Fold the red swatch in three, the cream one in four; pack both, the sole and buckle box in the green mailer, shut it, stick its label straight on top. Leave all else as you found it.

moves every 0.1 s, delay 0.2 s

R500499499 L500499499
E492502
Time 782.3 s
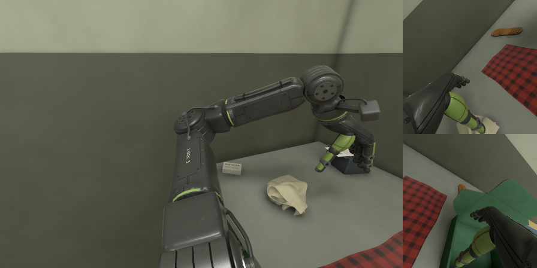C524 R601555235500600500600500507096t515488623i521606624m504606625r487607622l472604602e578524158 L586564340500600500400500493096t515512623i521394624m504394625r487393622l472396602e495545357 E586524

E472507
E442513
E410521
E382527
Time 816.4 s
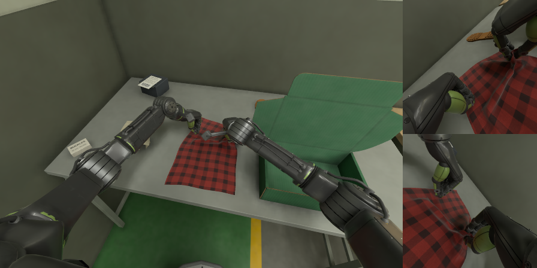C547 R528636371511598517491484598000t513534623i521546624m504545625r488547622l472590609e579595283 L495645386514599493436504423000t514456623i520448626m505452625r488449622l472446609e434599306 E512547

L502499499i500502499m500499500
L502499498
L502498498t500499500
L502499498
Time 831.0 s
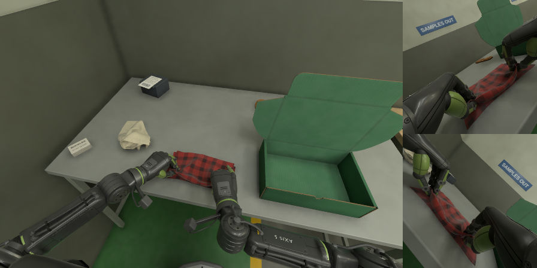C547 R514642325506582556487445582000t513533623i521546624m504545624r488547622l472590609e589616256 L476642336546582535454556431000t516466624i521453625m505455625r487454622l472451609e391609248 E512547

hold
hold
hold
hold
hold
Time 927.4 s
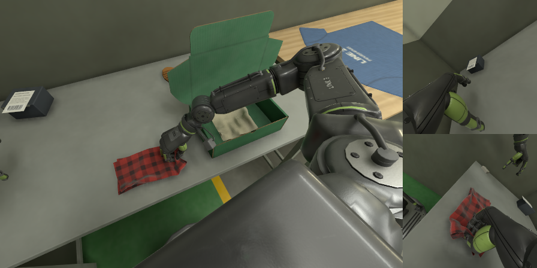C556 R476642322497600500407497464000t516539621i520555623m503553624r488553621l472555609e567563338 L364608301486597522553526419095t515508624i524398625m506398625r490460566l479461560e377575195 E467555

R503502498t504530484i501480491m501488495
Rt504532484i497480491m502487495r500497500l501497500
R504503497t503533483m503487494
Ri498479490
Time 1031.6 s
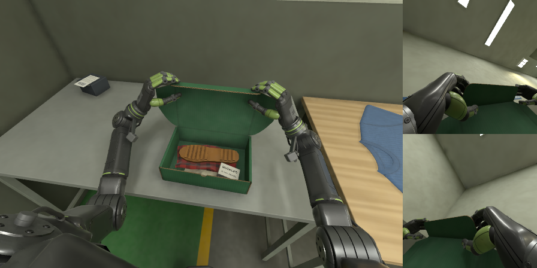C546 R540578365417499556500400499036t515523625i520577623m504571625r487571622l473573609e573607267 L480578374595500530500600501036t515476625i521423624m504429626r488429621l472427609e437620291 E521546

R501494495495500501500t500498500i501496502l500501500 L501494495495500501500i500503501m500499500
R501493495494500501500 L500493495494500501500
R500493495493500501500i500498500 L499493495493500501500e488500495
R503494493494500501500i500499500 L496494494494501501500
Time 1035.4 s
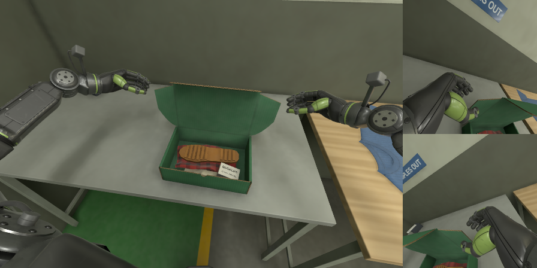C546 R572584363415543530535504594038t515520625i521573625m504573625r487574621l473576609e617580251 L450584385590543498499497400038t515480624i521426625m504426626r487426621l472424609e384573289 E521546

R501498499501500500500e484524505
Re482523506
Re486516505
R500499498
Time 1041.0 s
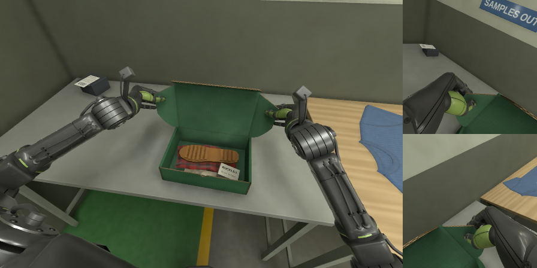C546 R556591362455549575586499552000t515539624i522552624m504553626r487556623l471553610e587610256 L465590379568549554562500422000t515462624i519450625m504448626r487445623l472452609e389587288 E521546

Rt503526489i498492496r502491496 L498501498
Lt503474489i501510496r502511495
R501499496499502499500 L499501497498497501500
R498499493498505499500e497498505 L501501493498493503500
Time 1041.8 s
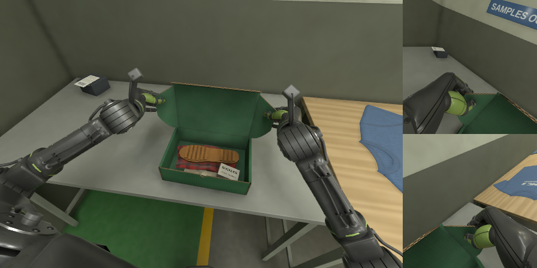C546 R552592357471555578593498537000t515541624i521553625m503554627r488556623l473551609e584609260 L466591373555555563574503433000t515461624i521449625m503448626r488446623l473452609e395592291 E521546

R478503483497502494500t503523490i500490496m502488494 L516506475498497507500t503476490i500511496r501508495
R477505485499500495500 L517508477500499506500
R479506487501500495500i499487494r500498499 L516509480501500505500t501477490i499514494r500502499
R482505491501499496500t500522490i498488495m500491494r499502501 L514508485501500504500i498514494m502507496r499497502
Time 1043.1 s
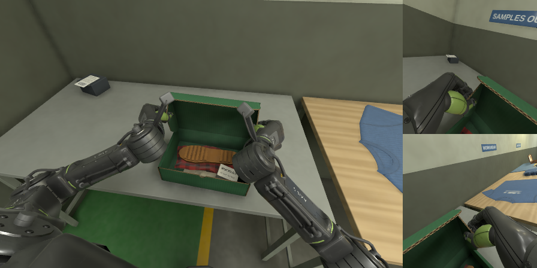C546 R542595347486557581595485527000t517543624i519558626m503553626r488550620l473550609e576611261 L473595360542556571579516441000t518458624i520443627m504449626r488451620l473452609e406602295 E521546

R491517484509501498500 L503518482508499499500
R491518484510500497500 L502521482509500499500
R492517487508498497500 L502520485508501500500
R494513491505497498500t495519491r500499500l499500500 L503516490505501501500t494481491i500519493
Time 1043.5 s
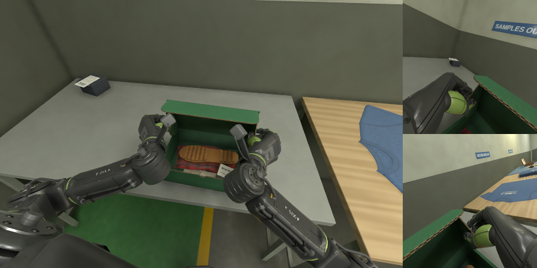C546 R540601341492544589595477520000t518542624i522558626m503552625r488549620l473550609e576617255 L472600353540544581582523447000t518458624i520443627m504449626r488451620l473452609e403605288 E521546

R494509495503497499500 L504511494502501501500
hold
hold
Lt491481491i497518493m501505497
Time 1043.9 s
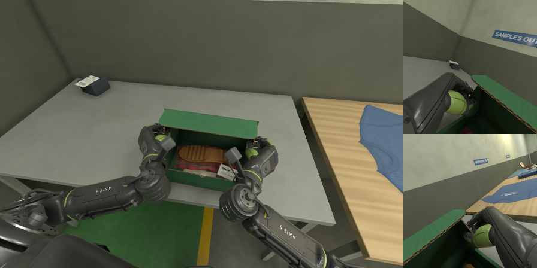C546 R540603339493539592595475518000t518542624i522558626m503552625r488548620l472550609e577619250 L472602351539540583582526449000t519459624i523442627m504450625r488451620l473452609e402607284 E521546

hold
R496504500t494519491r501499500l501499500 L505505499499503501500
R495506498500497499500 L504507498501503500500
R495510495503498498500e504501495 L504511495503502500500
R494515492506499497500 L503516492506501501500
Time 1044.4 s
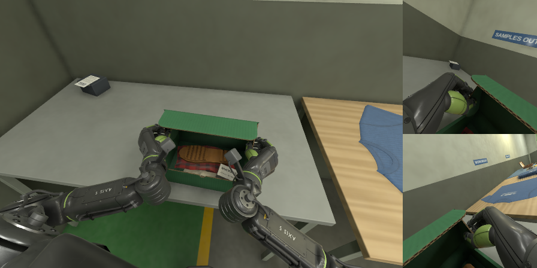C546 R539603338493538592595474518000t517542624i522558626m503552625r488548620l473550609e577619250 L472603351539538584582526449000t519459624i522443627m505450625r488451620l473452609e401607283 E521546

R494519490507499496500t493519491 L502520490508501501500t490481491i498519493
R494522489508498495500 L501523490509502501500e496502488
R495523490508497495500 L501523491510502502500e497502491
R497523492508497494500 L501523493510502503500
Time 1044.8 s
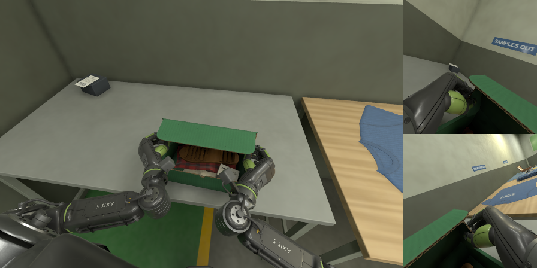C546 R539610334497526597593467512000t517542624i522558626m503551625r488547620l473549609e579621245 L471609347539526588582533454000t518459624i521442627m505450625r488451620l473452609e400608278 E521546

R497520494507497494500 L501521494508502503500
R497516496504497496500 L502516496505502503500
R497510498501498498500 L503510498502502502500t490481491i498520492m500505498
R498505500499498498500t492519491i498484494
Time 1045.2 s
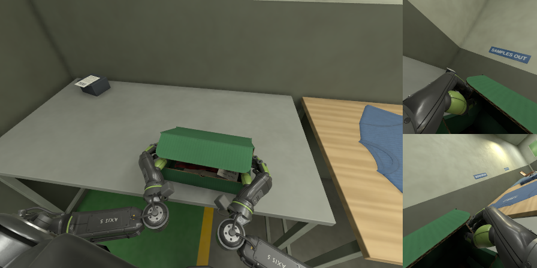C546 R538616331497514599591459509000t517542624i522558626m503551625r489547620l473549609e580623241 L470616344539514591581541459000t518459624i521442627m505450625r488451620l473452609e400610275 E521546

Li500521491
L503503500i502524489
Ri500480492 Li500521492
Ri500483494 Lt489480490i495518493m500502499
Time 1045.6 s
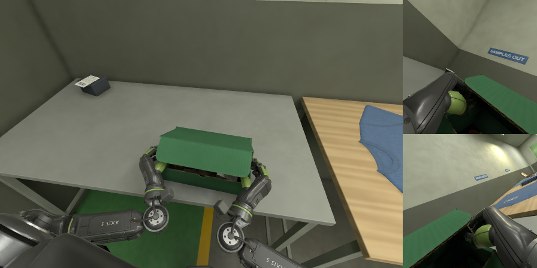C546 R539617331497513599590458508000t516542624i520558626m503551625r489547620l473549609e580623240 L470618343540514591581541458000t519460624i523443627m505452625r488451620l473452609e400610274 E521546

hold
R496502501
Ri499481492m502493496 Lt490481491i498524490m500504498
hold
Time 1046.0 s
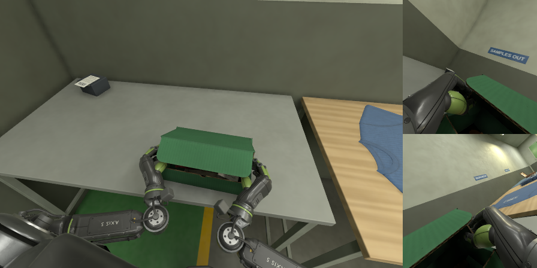C546 R539617331497513599590458508000t516541624i520558626m503551625r489547620l473549609e580623240 L470617343540514591581541458000t517459624i520442627m505450625r488451620l473452609e400610274 E521546

R497502501498497499500i500479491 L501501501500501502500i499521492
R500502501498495496500 L500501501501503505500
R502501500498493493500t495513495i502486495m500495498 L499501502501505508500i499522491
R502500500498492492500t499503499i502497499m500499500 L497502502501506509500i503525489
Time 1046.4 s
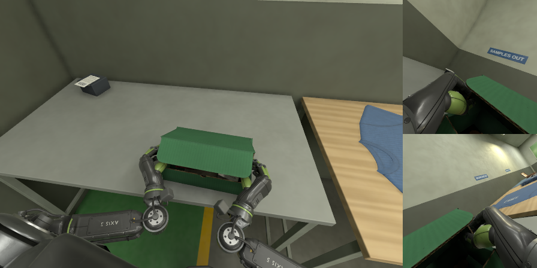C546 R539618330495514599588455511000t515541624i516556625m505552625r489547620l473549609e581622240 L469617344542514590578545457000t515459624i516444627m504449626r488451620l473452609e399609275 E521546

R501500501498493493500t500499500i501503500m500502500r500502500l500502500 L497502501501506507500i501522491
Rt500497500i500504500m500504500r500504500l500504500 Li497519492m500502499
R501500499t499500500i501501500m500501500r500501500l500501500 L501501500500501503500
R501499493t499498500i500502500m500502500r500502500l500502500e507497498 Lt490479490m499500500
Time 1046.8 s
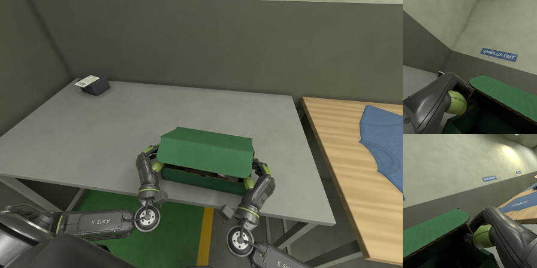C546 R539618330490516598584449517003t517539624i518560625m505554625r489549620l473551609e586620239 L468618344546515588572551453000t518460624i522443627m505452624r488451620l473452609e395604275 E521546

R503497485t499488500i500511500m500511500r500513501l500517500 L500501500i499523490m500501500
R507495474t499484499i501514499m500511500r500519501l500518500
R513493466498499499500t499489499i501506500r499512501l500509500 L500501500499500501500i499521492
R520490466496498497500t499482498i501511500m500512500r499516500l500515500 Li498519492
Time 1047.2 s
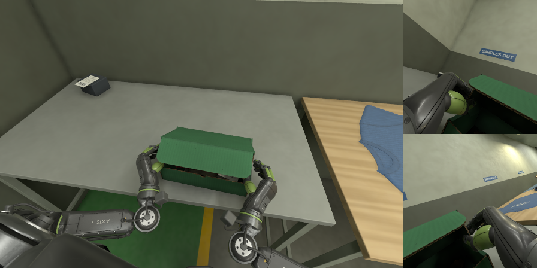C546 R541616324489517598584449518023t516528625i519569625m505563625r488561621l473565609e590620235 L469618344546515587572552453000t518461624i522443627m504452625r488451620l473452609e395604275 E521546

R521487474491496494500t499483500i502514500m499518500r499519500l499519500e533483480 Li496518493m500505497
R509481490482492489500t500487500i502512500m499517500l500518500e529479498 Li494515494m500504497
R495476503475489485500t500495501e520480515 Li496517493
R489474508473488483500e512480529
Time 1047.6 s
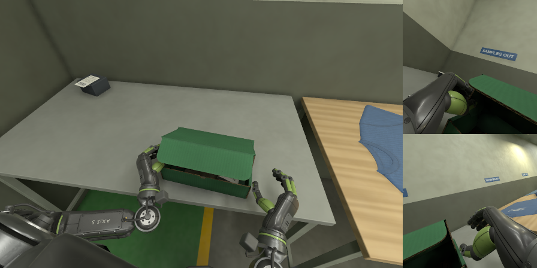C546 R547611314485534593577445532058t515510624i521584625m504581625r487582621l472585610e602613228 L468618344545516588572551453000t519461624i523444627m504454623r488451620l473452609e394604276 E521546

R487475508473488482500e505479540 Li498522490
R487475508472487482500t500501500e499476549
R486476508472487482500e492472555
R486478508472488482500e485468557 Li498519492
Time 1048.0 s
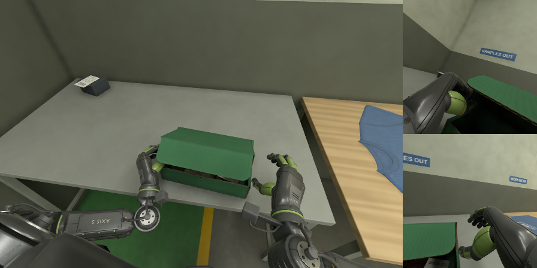C546 R541600316485576563550451571060t515509624i521585625m504584625r487584621l472587610e605604245 L469618344546516587572552453000t518461624i522445627m504454623r488451620l473452609e395604276 E521546

R483479509472488482500e477465558
R474481511473488483500e468461558 Li499522490
R463485511477489486500e464454554 Li503522490m501504498
R454493509487494492500e464454544
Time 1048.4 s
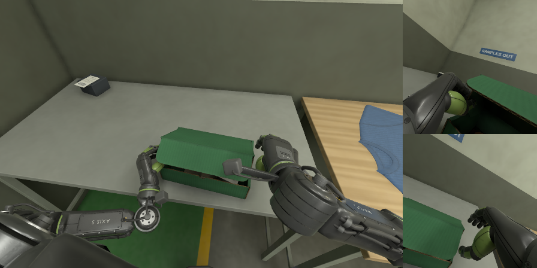C546 R532592320500596526526475593060t515509624i521585625m504584625r487584621l472587610e595589270 L468618344546516588572552453000t517461624i519445626m504453623r488451620l473452609e394604275 E521546

R449501507495498497500e463460534 Li499518492
R448505507e463466526
R449506507e461466521 Li499520491m500502499
R452508508e460465517
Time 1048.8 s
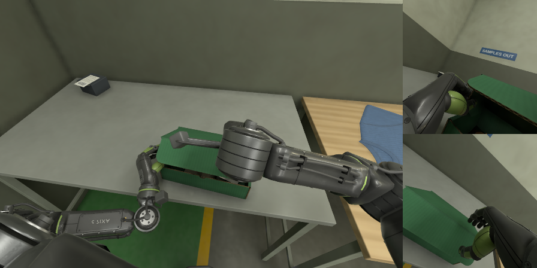C546 R512592323504598518521481596060t515509624i521585625m504584625r487584621l472587610e579570286 L469618344546516587572551453000t518461624i519446626m505454623r488451620l473452609e395604275 E521546

R460510508e467472511 Li500519492m500503499
R479513508501499500500e483481505 Li498517493
R496514508e496489501
R503512506501500500500e501498500 Li499520491e498498502
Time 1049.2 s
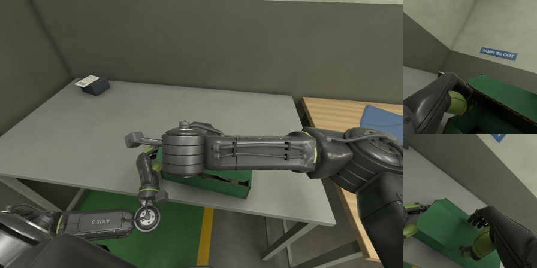C546 R496599327505598519521480596060t515509624i521585625m504584625r487584621l472587610e566558291 L469618344545516588572551453000t519461624i521445626m504454623r488451620l473452609e396604275 E521546

R503507503e500501500 Lt489478490i499518492
R501504500i500499500
Lt487476489i495515494
R501500498 Lt486474488i494512495
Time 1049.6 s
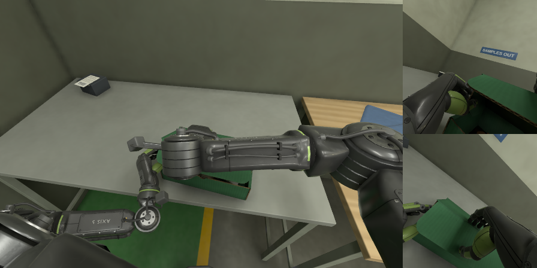C546 R496601329505598520521480596061t515509624i521585625m504585625r487584621l472587610e566557291 L469619344545517588572551453000t522463625i527447626m504456623r488451620l473452609e395604275 E521546

Li495513494
Lt489477489i498518492m500502498
Ri499498500
Rm501499500 Li496516493
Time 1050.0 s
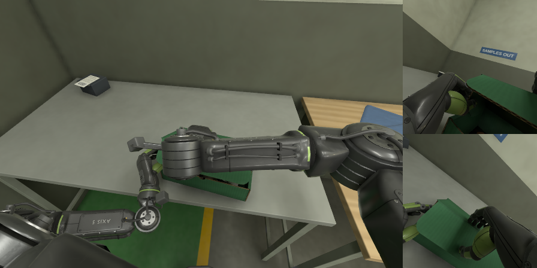C546 R496601329505598520521480596061t515509624i521585625m504585625r487584621l472587610e566558291 L469619344546517587572551453000t519462624i524446626m504456623r488451620l473452609e395604275 E521546

Lt486474489i493512495m500500501
R500500498500502501500i500498500m501498500 Lt493487496i497506498m500500501
R499501497501506500500m500498500 L500497499t503501500i504501500m500501499
R498501496501506500500 L500497500500501501500t504504500i505499500m500499499r500498500l500498500
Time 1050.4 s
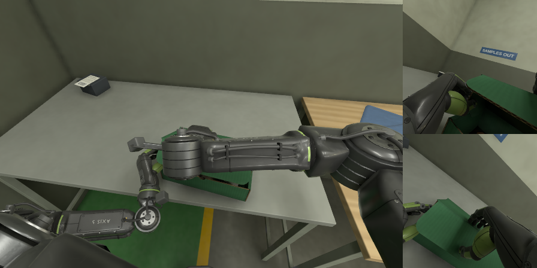C546 R496601329504598520522480595061t515509624i521585625m505585625r487584621l472587610e565558291 L469618344546517587572551453000t518462625i521445626m504455623r488451620l473452609e395604275 E521546

R498501497500503500500i500497500 Lt502505500i504497499m500496499r500495500l499496500
L500497495t501500500i502499500m500499500r500498500l500498500
Rm500497500 L497496489t500501500i502497500m500496501r500496500l500496500
L489496481t497510500i500488499m500485502r500490500l500483500
